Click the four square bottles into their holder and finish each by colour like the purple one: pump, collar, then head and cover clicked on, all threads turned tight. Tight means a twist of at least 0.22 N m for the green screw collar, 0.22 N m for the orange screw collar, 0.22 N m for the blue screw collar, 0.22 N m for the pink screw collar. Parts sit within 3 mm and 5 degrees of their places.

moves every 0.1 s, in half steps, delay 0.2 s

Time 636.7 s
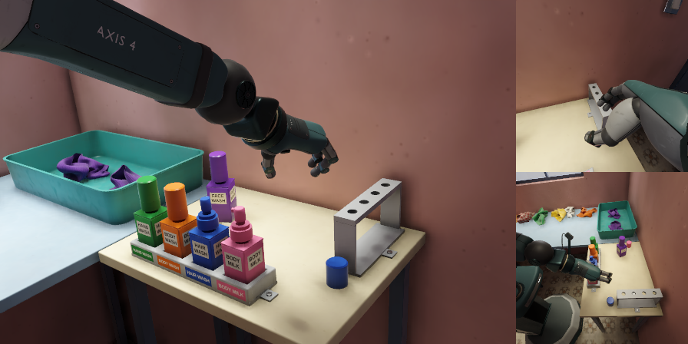C521 R510568428489579561599502515054t515512624i524582625m507582625e433495328

R537582483511518505500
R522582488508510503500
R514582493504506500500
R509578494503504502500
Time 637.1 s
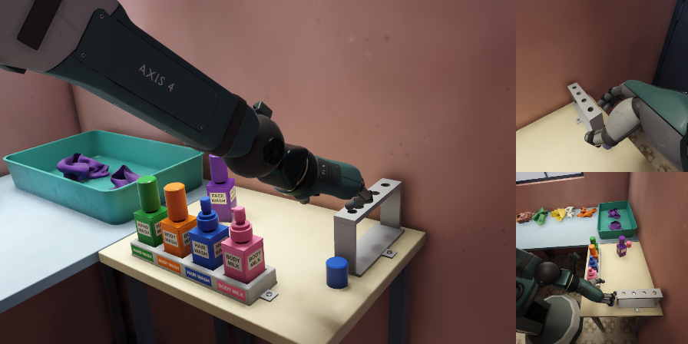C521 R521582424497570572599509495054t515512624i524582625m507582625e440496334

R506574494502504501500
R504558498
R501536498
R501518498
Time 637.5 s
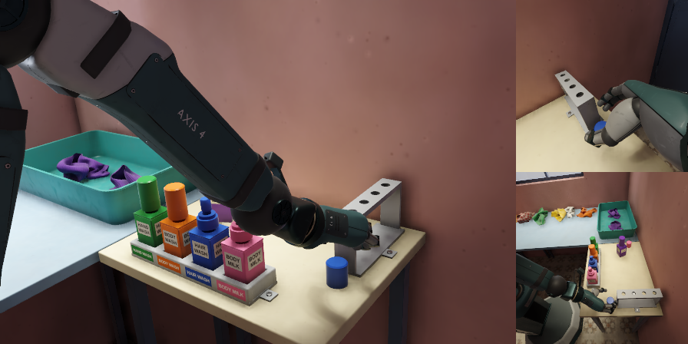C521 R523599423499568574599510492054t515512624i524582625m507582625e450499343

R501508498
hold
hold
hold
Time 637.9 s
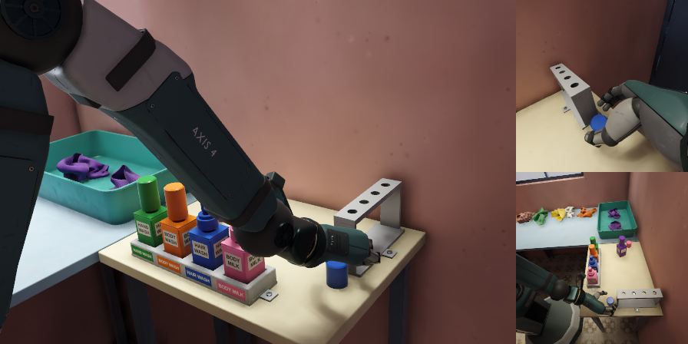C521 R523604422499568574599510492054t515512624i524582625m507582625e453501345

R500514500t500506500i500495500m500495500
R500528500
R500530500i500495500m500495500
R500524500t500504500i500495500m500495500
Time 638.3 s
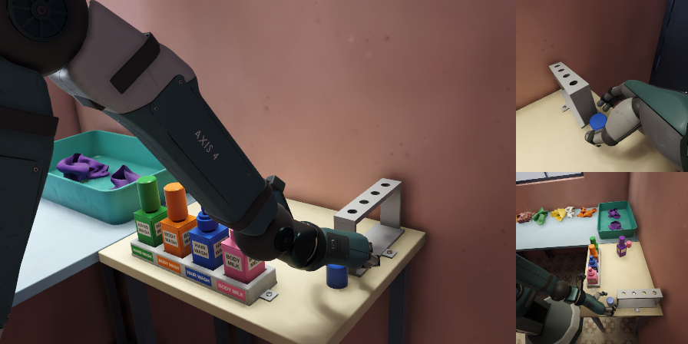C521 R523606422499568574599510492049t515515624i524579625m507579625e454501346

R500512500t500504500i500495500m500495500
Ri500495500m500495500
Rt500504500i500495500m500495500
Rt500504500i500495500m500495500
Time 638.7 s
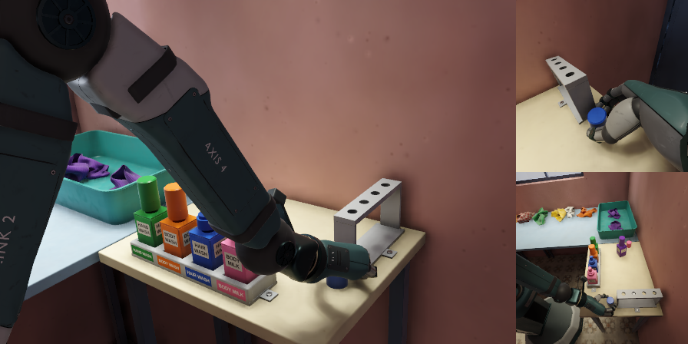C521 R524610423499568574599510492038t515520624i524573625m507573625e457503349

Rt500499500i500495500m500499500
Ri500495500
Rt500504499i500499500m500497499
R500496500t501511498i499499499m500495498
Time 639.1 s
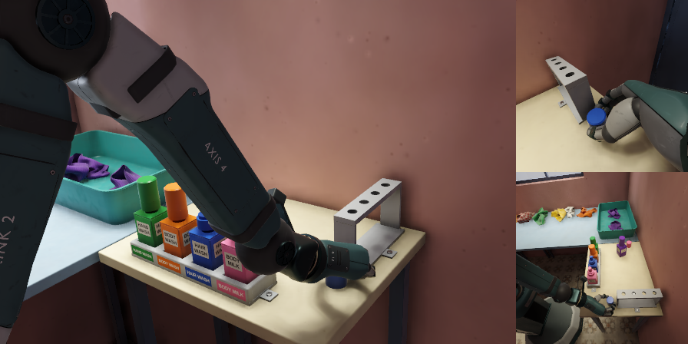C521 R523610422499568574599510492034t515520625i524568625m507570626e457503349

R500470500t501515497i499497499m500494498
R497440501500500500500t501513498
R492420502500498500500i499495499
R486412503500496500500t500511498m499493498
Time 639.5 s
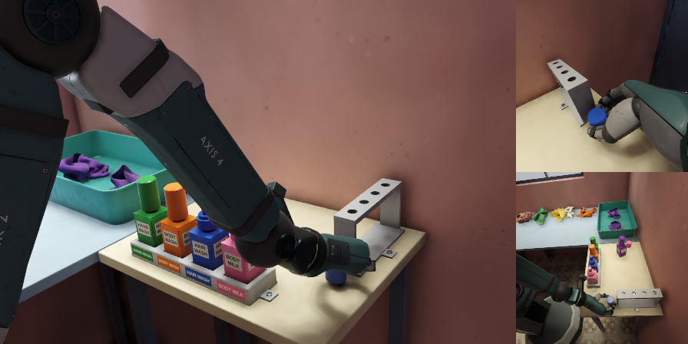C521 R524606423499568574599510492031t516523624i524568625m507569625e455502347

R475412505498494499500
R463412509498492499500
R447420516497488501500t500512497i500494498
R433428519496484500500
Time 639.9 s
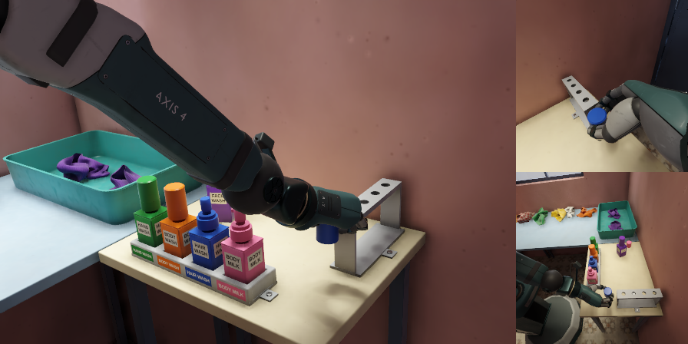C521 R519587423497568573599510495030t516523624i523568625m506569625e443497337

R419442522497480498500t500513497
R407454526497478498500i499495499
R402460527497476498500
R399464528497474498500
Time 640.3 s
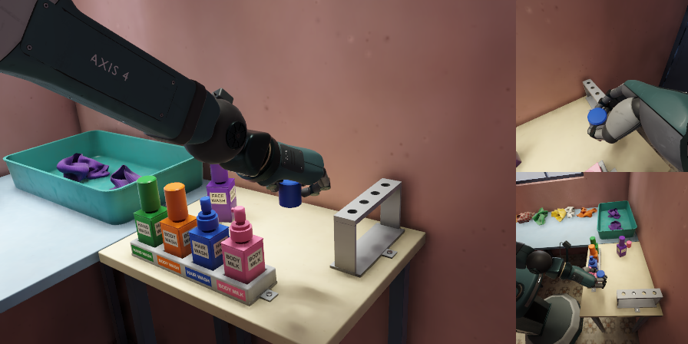C521 R504573427489570571599508507030t515523624i524567625m506569625e432495327

R399472528497474498500
R403482528497474498500
R417504525497476498500
R435524520497482501500
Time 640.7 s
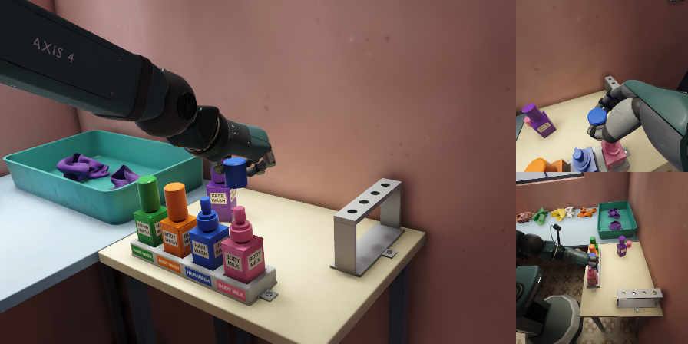C521 R483566432478572565596507525030t515523624i524568625m506569625e426495318

R461528513499490502500
R481522507500496500500
R493514503500498500500
R496506502
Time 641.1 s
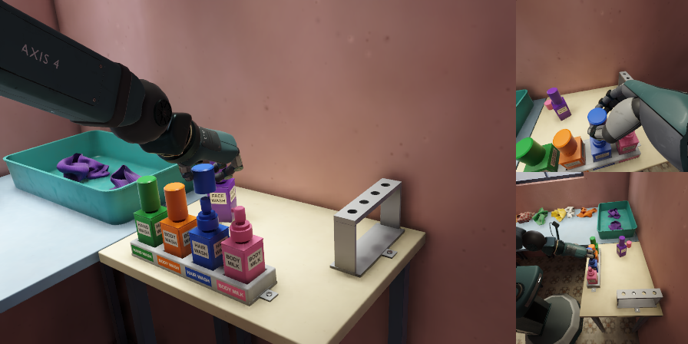C521 R472569435472573562593507535030t515523624i524568625m506569625e426495317

hold
R500500500
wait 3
R502506501504502500500
R502512501508504503500
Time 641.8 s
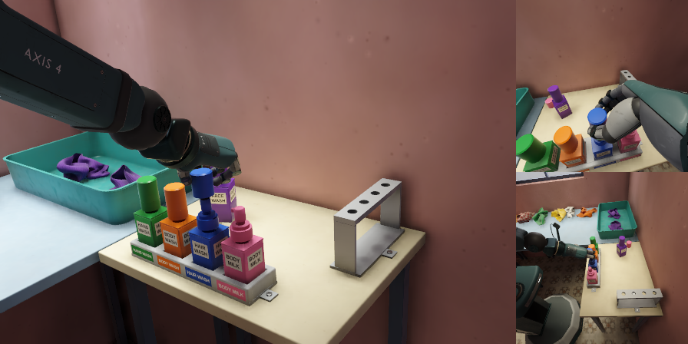C521 R471571435471573561593507536030t515523624i524568625m506569625e427495318

R503516499506504502500
R501520498
R500522500
R500522500
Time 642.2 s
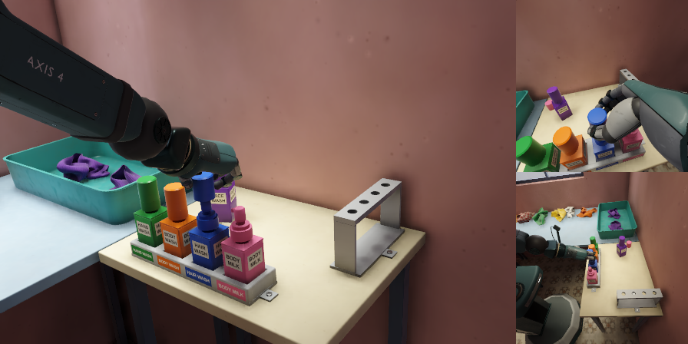C521 R471573435472571565594506534030t515523624i524568625m506569625e427495318

R500522500
R500522500t499512498
R500522500
R500520500
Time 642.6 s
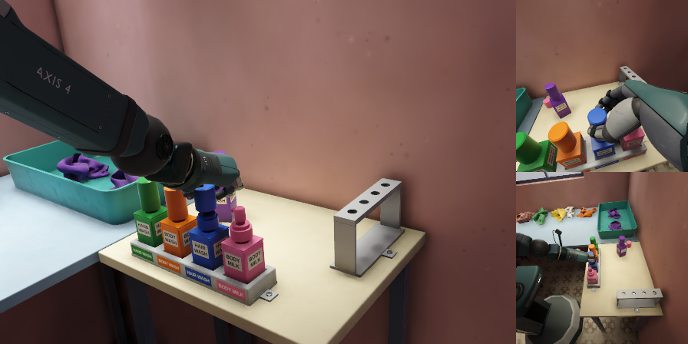C521 R471578435472571565594506534030t515523624i524568625m506569625e428495321

R500512500
hold
hold
Rt499510498i500496499m500495498
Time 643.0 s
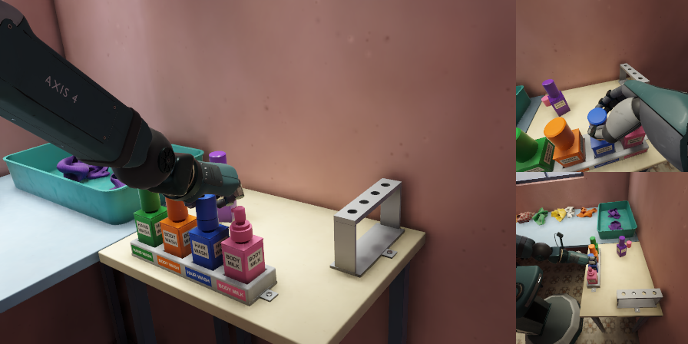C521 R471581435472570565594506534030t515523624i524567625m506569625e429495323

Rt500503500i500499500m500498500
Rt500499500i500501500m500501500
Rt500497500i500503500m500503500
Rt499495500i500505500m500505500
Rt499494500i500507500m500506500
